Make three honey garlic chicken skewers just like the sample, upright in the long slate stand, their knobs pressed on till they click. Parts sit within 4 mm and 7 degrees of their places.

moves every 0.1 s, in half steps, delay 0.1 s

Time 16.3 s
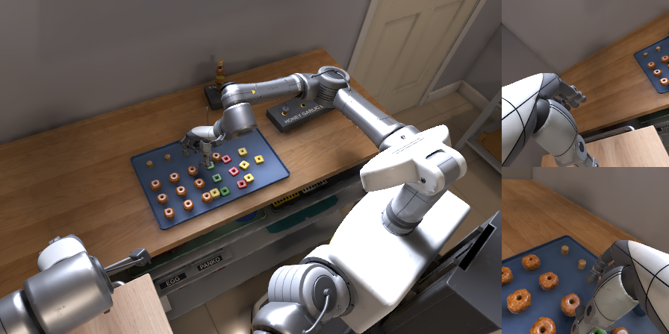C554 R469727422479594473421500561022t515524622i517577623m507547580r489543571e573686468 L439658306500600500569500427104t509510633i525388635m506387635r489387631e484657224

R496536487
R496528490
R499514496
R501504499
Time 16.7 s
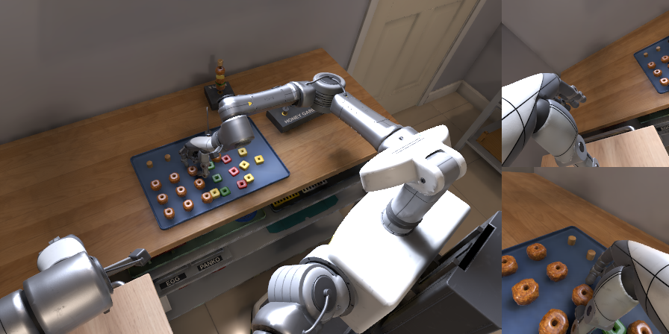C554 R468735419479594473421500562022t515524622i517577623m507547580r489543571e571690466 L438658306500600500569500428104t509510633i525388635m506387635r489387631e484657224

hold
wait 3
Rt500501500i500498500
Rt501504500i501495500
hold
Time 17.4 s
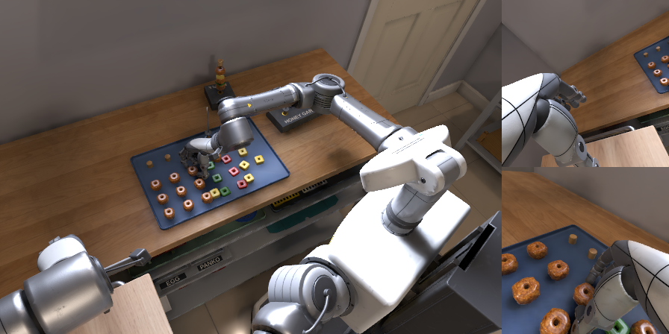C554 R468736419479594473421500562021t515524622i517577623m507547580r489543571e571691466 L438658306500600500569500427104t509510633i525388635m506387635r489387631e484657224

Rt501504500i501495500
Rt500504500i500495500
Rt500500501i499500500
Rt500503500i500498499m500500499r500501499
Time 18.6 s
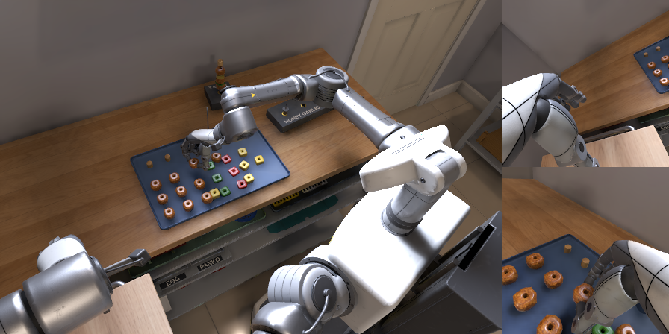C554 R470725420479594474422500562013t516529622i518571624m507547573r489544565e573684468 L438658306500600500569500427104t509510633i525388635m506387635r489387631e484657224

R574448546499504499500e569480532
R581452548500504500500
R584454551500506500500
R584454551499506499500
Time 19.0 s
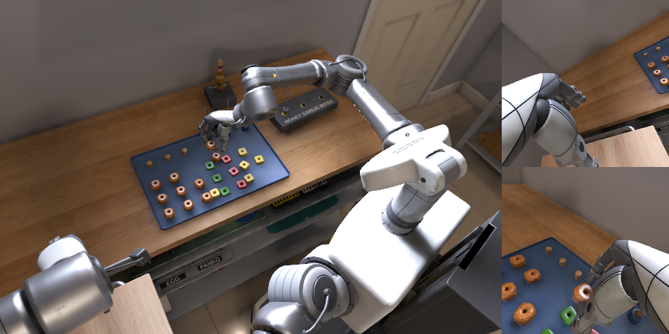C554 R485713430478594474424500565014t516529622i518571624m507548572r489545564e587678475 L439658306500600500569500427104t509510633i525388635m506387635r489387631e484657224

R584454551499504499500
R584456551500504500500
R584458554500506500500
R582458558500506497500
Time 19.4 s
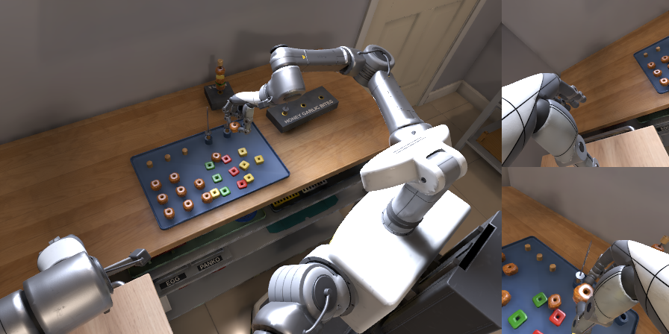C554 R502704441476594475426500568014t516529622i518571624m507548572r489545564e607672480 L438658306500600500569500427104t509510633i525388635m506387635r489387631e484657224

R582460561500504497500
R580464565499504499500
R579468569499506499500
R576472572500506500500
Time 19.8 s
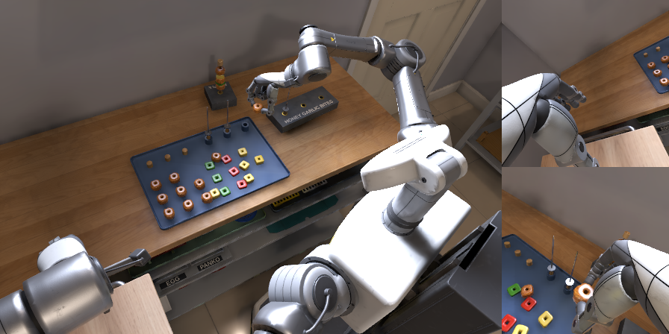C554 R519695454476594476429500571014t516529622i518571624m507548572r489545564e629667480 L438658306500600500569500427104t509510633i525388635m506387635r489387631e484657224

R574476573500506500500
R571480576500506500500
R565484576
R557490572500504500500
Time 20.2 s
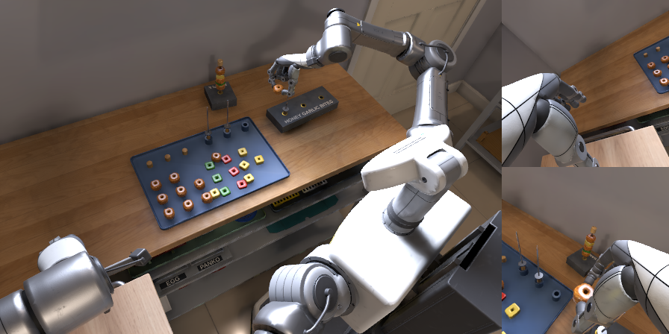C554 R534690470475594477432500574014t516529622i518571624m507548572r489545564e649663475 L439658306500600500569500427104t509510633i525388635m506387635r489387631e484657224

R545492559500504500500
R533496546500504500500
R520498528
R512500513501502499500
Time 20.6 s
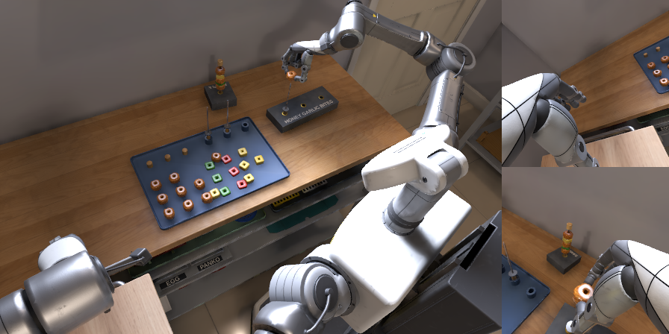C554 R544688483474594477434500575014t516529622i518571624m507548572r489545564e659662471 L439658306500600500569500427104t509510633i525388635m506387635r489387631e484657224

R507498505
hold
hold
hold
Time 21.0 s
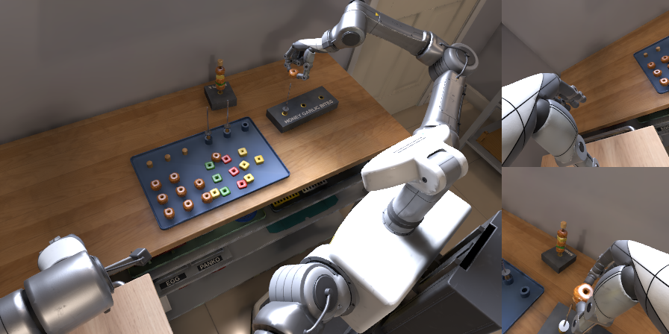C554 R545689485474594478435500576014t516529622i518571624m507548572r489545564e660662470 L439658306500600500569500427104t509510633i525388635m506387635r489387631e484657224

hold
hold
R500498497
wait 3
R496506487
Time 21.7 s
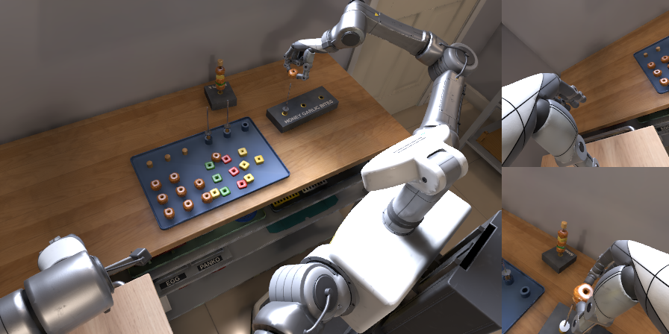C554 R545688485474594478435500576014t516529622i518571624m507548572r489545564e659662471 L439658306500600500569500427104t509510633i525388635m506387635r489387631e484657224

R493514477
R495518483
R500518494
R501520499
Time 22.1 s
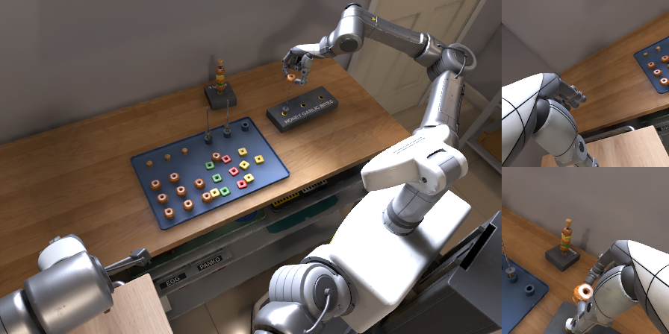C554 R544692482474594478435500576014t516529622i518571624m507548572r489545564e659662471 L439658306500600500569500428104t509510633i525388635m506387635r489387631e484657224

R501526499
R501534499
R503540497
R501552499
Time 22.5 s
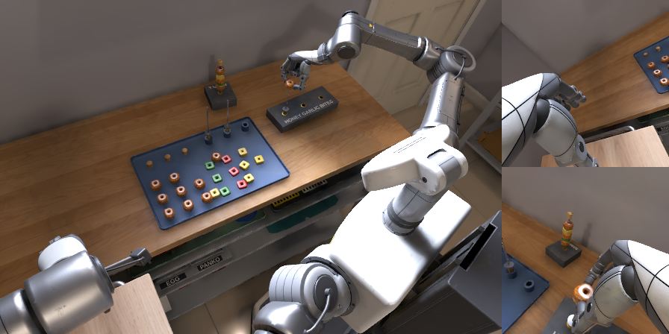C554 R544698482474594478435500576014t516529622i518571624m507548572r489545564e659664471 L439658306500600500569500427104t509510633i525388635m506387635r489387631e484657224

R501564499
R501572499
R501570499
R501558499
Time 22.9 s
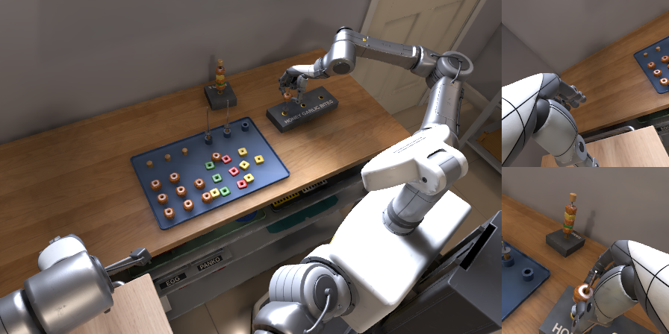C554 R544713482474594478435500576014t516529622i518571624m507548572r489545564e660669471 L439658306500600500569500427104t509510633i525388635m506387635r489387631e484657224

R501542499
R504526499
R503512497
R501504499
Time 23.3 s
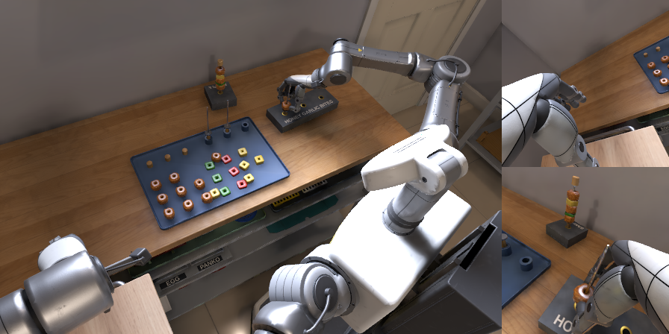C554 R544721482474594478435500576014t516529622i518571624m507548572r489545564e661673471 L439658306500600500569500427104t509510633i525388635m506387635r489387631e484657224

hold
hold
hold
R501500499t500502499i500498499
Rt500501500i500499500
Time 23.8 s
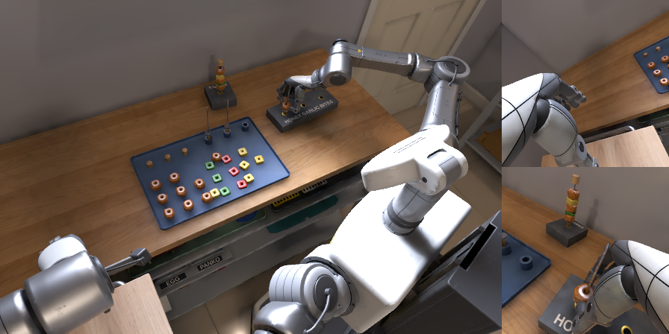C554 R544721482474594478435500576014t516529622i518571624m507548572r489545564e661673471 L439658306500600500569500427104t509510633i525388635m506387635r489387631e484657224

R503502500t500499500i500501500
hold
Rt500499500i500501500
R501494499t500498500i500501500
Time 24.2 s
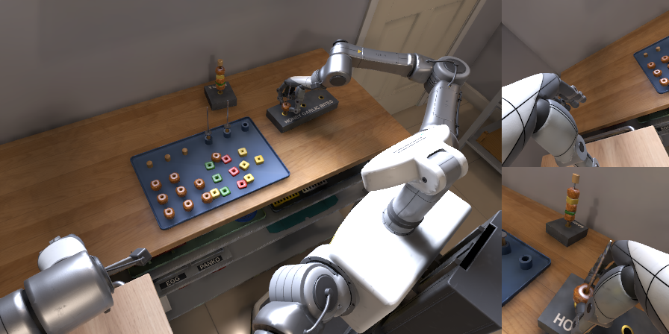C554 R544722482474594478435500576016t516528622i518572624m507548572r489545564e661673471 L439658306500600500569500427104t509510633i525388635m506387635r489387631e484657224

R501476499t499496500i499504500
R501452499
R501424499t500499500m500499504r500499503
R500402497m500499506r500499505
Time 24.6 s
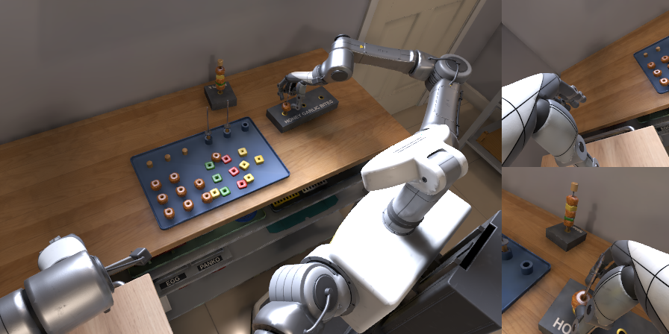C554 R544715482474594478435500576021t515524622i517576624m507548572r489545564e661671471 L439658306500600500569500427104t509510633i525388635m506387635r489387631e484657224

R495396491m500500506r500499505e484462503
R485404481m500500504r500500504
R463446456502500496500
R441492429503500494500
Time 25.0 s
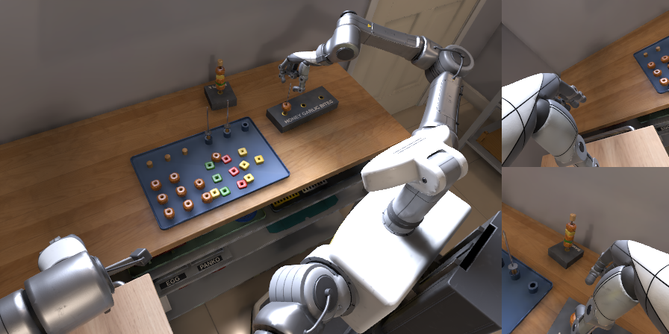C554 R541695479474594478435500576021t515525622i517576624m507547579r489544570e658664472 L439658306500600500569500428104t509510633i525388635m506387635r489387631e484657224

R432524419504498496500
R432536419504498496500
R436540420504500496500
R436540420504500496500
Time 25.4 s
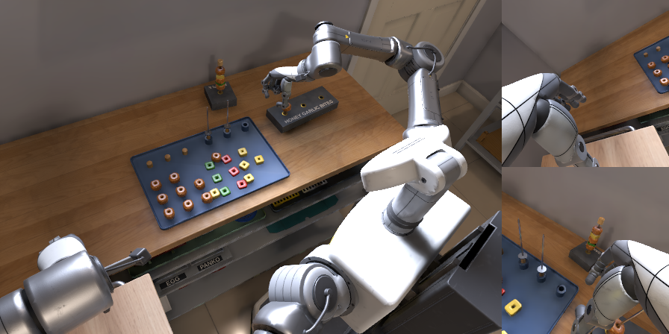C554 R527700462478596481435500576020t515525622i517576624m507547580r489544571e640667478 L438658306500600500569500428104t509510633i525388635m506387635r489387631e484657224

R436542420504498496500
R436542420504498496500
R436542420504500496500
R436540420504500496500
